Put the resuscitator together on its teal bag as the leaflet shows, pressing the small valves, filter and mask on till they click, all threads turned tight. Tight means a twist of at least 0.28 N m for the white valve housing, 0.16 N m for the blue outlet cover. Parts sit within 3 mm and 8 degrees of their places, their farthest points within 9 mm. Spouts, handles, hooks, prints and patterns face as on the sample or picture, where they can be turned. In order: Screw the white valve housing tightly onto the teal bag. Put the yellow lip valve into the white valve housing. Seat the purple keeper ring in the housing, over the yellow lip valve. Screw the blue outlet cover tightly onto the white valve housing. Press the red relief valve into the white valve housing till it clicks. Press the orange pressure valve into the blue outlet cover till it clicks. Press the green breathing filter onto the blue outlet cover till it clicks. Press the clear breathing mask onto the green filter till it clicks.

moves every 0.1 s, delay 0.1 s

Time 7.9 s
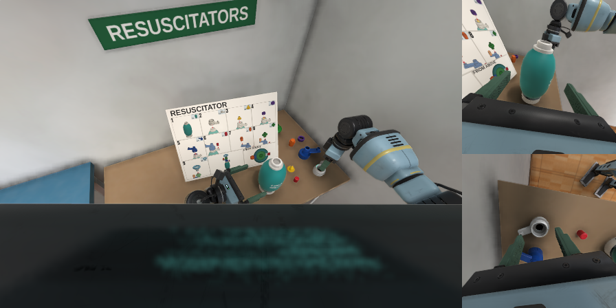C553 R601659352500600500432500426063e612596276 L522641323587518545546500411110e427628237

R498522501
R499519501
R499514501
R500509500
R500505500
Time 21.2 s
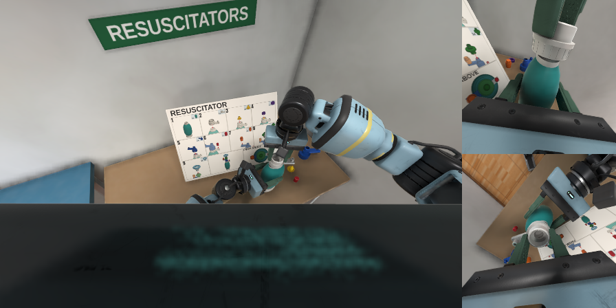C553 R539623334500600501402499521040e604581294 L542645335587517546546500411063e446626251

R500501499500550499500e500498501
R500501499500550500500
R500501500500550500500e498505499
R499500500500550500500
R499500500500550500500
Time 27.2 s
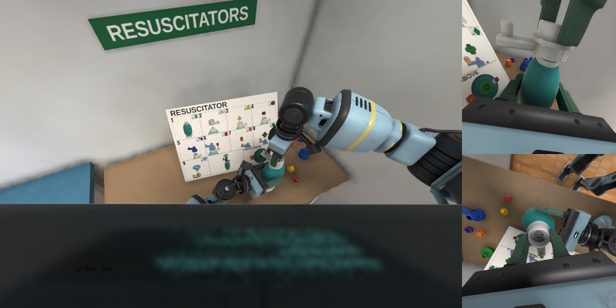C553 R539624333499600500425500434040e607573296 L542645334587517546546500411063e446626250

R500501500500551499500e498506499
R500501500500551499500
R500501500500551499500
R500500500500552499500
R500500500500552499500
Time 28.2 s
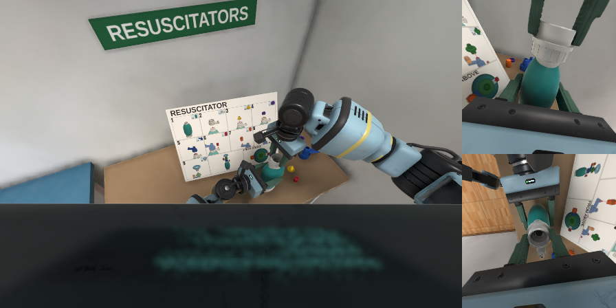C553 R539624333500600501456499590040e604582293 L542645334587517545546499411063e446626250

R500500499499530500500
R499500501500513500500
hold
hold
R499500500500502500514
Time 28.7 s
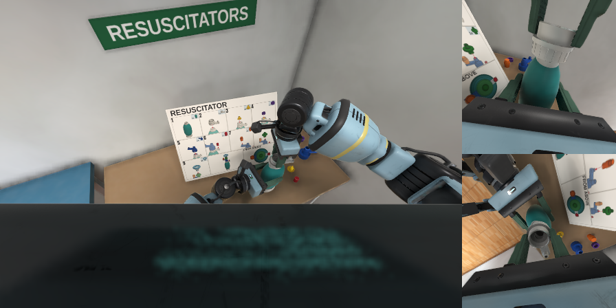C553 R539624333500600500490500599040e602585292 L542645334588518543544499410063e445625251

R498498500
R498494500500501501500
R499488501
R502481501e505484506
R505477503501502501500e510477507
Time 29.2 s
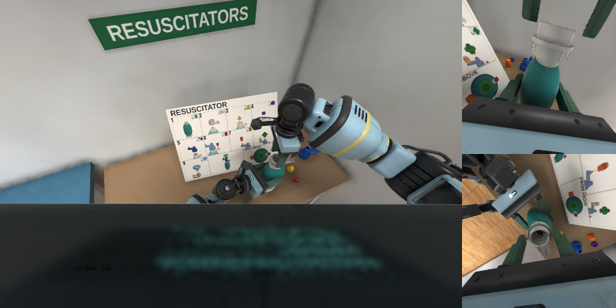C553 R538619333499600500491499600054e603582294 L542645334587518545546500411063e446625251

R515483508503506503500e517484498
R525493513504509505483
R534498518504511507500
R539500521505512509500
R539503521506513509500
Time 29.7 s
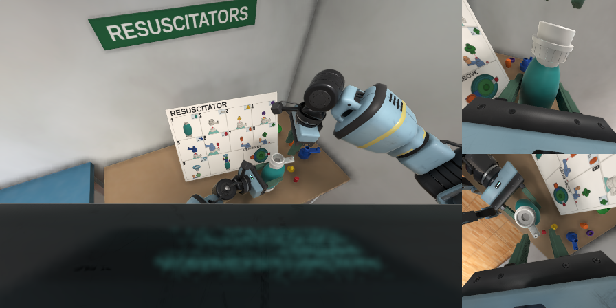C553 R550614340491599507506493600037e612578290 L542645334587518546546500411063e446626251

R535508518505513509500
R528516516504513510500
R523523514504513510500
R517530511504513510500
R513535509504513511500
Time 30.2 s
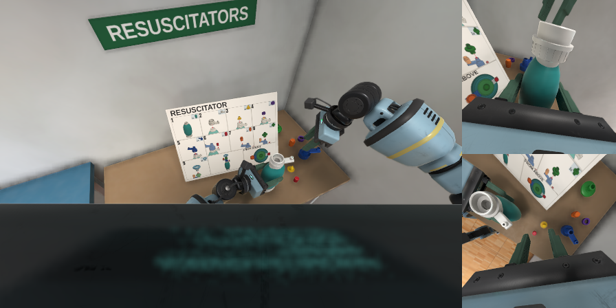C553 R566622349476595520532489594037e624580277 L542645334587518546546500411063e446626251

R509540507504513511500e506513480
R506543505503512511500
R504545505502512512500
R503545504502511512500
R503539504502510510500
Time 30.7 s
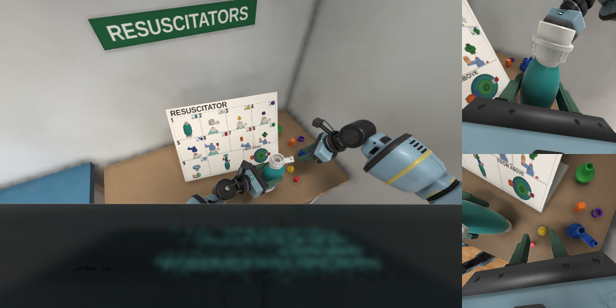C553 R571645352462587531555494583037e626588267 L542645334587518546546500411063e446626251

R502532503501508508500
R501522502501505506500
R501513501501503504500
R500506501
R501502501500501500500
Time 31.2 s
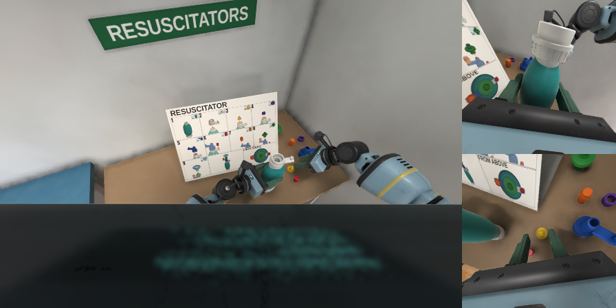C553 R572658353456582537564500577037e623595263 L542645334587518546546500411063e446626251

hold
hold
R498505501
R496511503
R494519506
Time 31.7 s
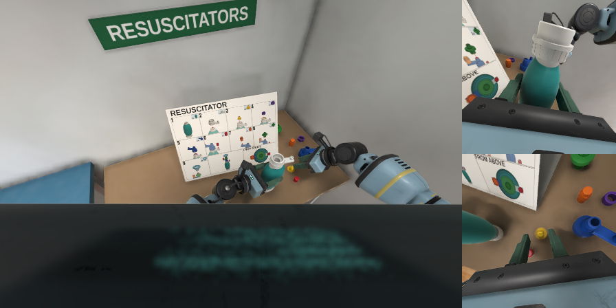C553 R571660354456582537564500577037e622596263 L542645334587518546546500411063e446625251

R493524508
R493521506
R495513504
R498506502
hold
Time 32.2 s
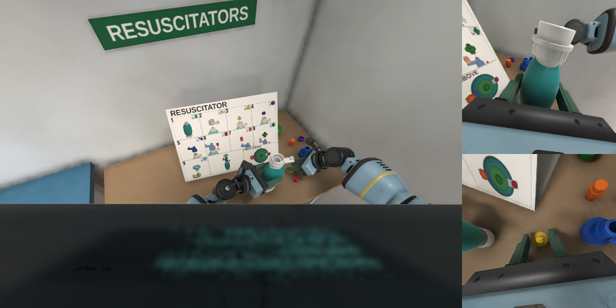C553 R568670357456582537564500577037e615601266 L542645334587518546546500411063e446625251

hold
R500500500500500501476
hold
hold
hold
hold
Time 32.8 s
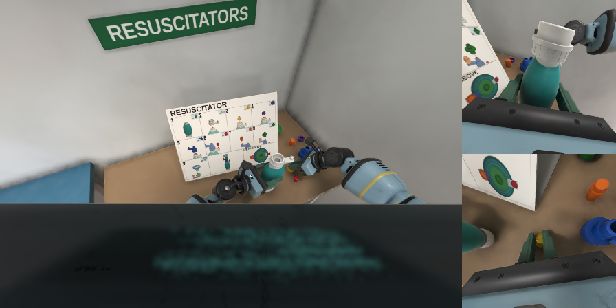C553 R568670357455581537564500577015e615601266 L542645334587518546546500411063e446626251

hold
R501494500e505495501
R501487500501500499500
R500477500503495497500
R499472498507488494500
R498469498513479489500
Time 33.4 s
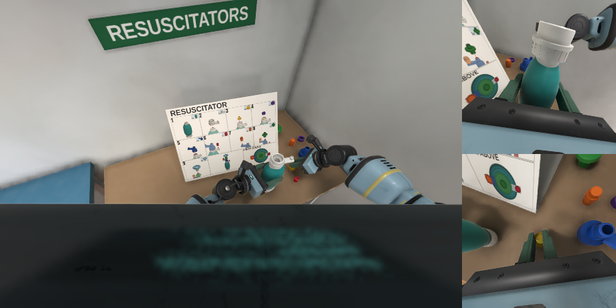C553 R568664357456582538562497578015e618598266 L542645334587518546546500411063e446626250

R497470497517471484500
R497470498519467481500
R498471498520466481500
R497472498519465481500e513480502
R497472497518465480500
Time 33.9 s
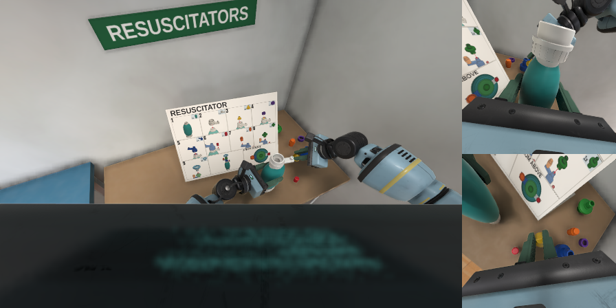C553 R567647355459581542509458590015e625590265 L542645334587518546546500411063e446626250

R498472497518466479500
R498473497518466479500
R497473498518466479500
R497473498517466479500
R497474497516465478500
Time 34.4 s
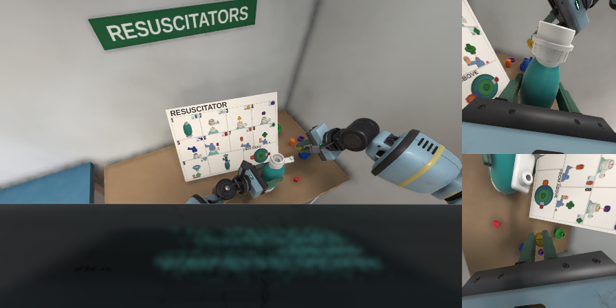C553 R565630354464581546432444548015e631579267 L542645334587518546546500411063e446626251

R497474497516465478500
R497474497516466478500
R497475497515466477500e505482504
R496476496514466477500
R496476496514466477500
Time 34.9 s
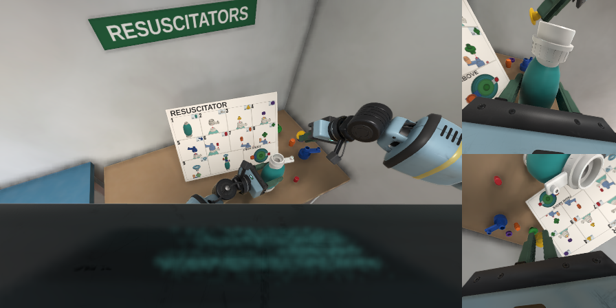C553 R563616352469582549405477479015e634570269 L542645335587518546546500411063e446625251

R495477495513466477500
R495478495513465476500
R495479495513465476500
R494480494513466476500
R492482492512466475500
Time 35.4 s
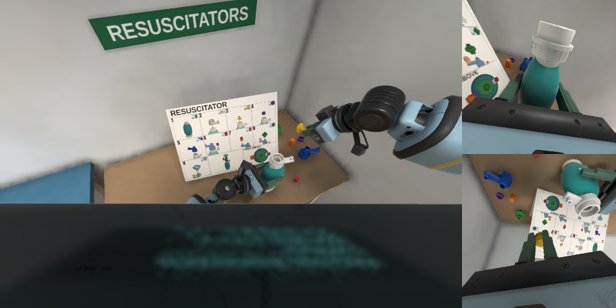C553 R561605350473582551433522429015e634565271 L542645335587518546546500411063e446625251

R491484491511466475500
R489487490511465475500e498488507
R488490488511465475500
R485495485510466474500
R483501483509466474500
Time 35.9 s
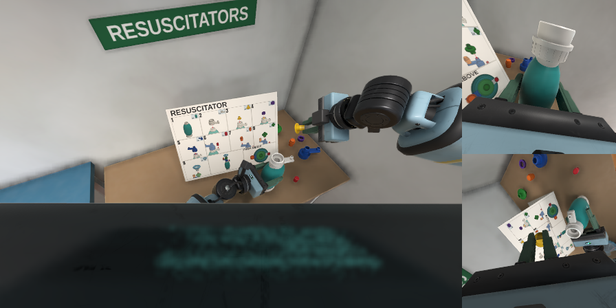C553 R555596343479581554514557419015e633559276 L542646335587517546546500411063e446625251

R483504483508466474500
R484506484508466474500
R485509485508466474500
R486512486507466474500
R487515487506466474500e490497514
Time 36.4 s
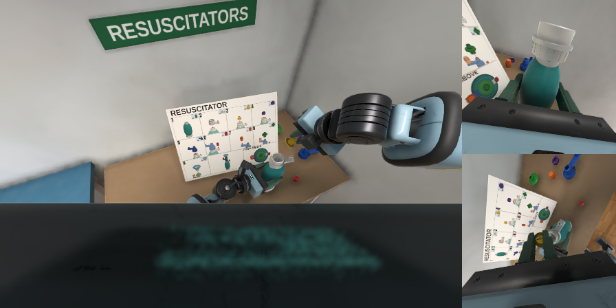C553 R546600334484582556582542461015e628558282 L542646335587517546546500411063e446625251

R488518488506467475500e490497514
R491516491505472478500
R493513493503477482500
R495509495502484488500
R497506497501491493500
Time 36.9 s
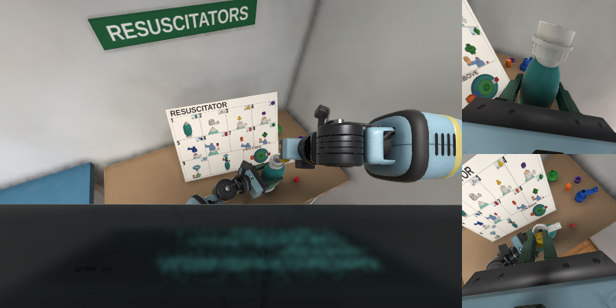C553 R541608328489582556599505513015e623557288 L542645334587518546546500411063e446626250

R498503498500496497500
R499501499500499499500
R500500500
hold
R500500501
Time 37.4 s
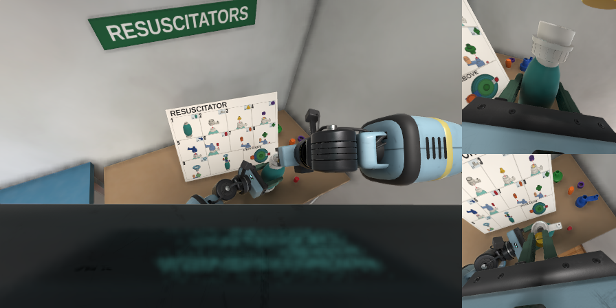C553 R540609328489582557598500518015e623557288 L542645334587518546546500411063e446626250

R500501504500499500500
R498503509500497500500
R497506515500495500500
R496509517500493500500
R497512512500495500500
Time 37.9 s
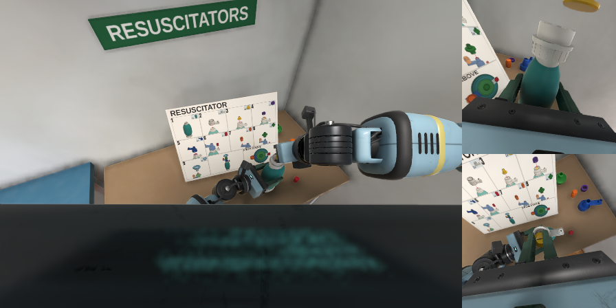C553 R539611333485582556597500525015e622558288 L542645334587518546546500411063e446626250

R498513506
R499512502
R500511501
R500510500
R500508500
